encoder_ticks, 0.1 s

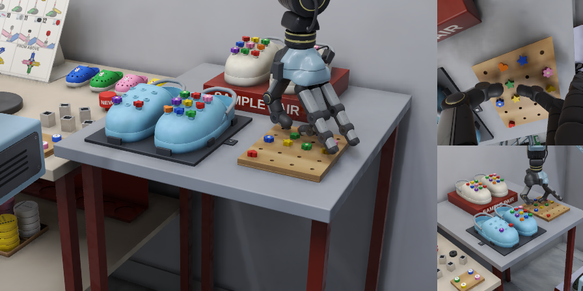R joints 5 53 -31 90 35 47 68, 728 -321 873, 0 0 -100, -48 -88 0, 23, tips 0 -24 158, 30 123 158, 0 22 160, -30 123 158. Torso joints 532. Camera -504 -618 1386, 86 32 -40, 36 -93 1
2102,2655,1690,3072,2445,2577,2825,23,0,-24,158,30,123,158,0,22,160,-30,123,158,532

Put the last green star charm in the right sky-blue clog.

2105,2660,1693,3073,2448,2572,2822,24,0,-24,158,30,125,157,0,22,160,-30,125,157,532
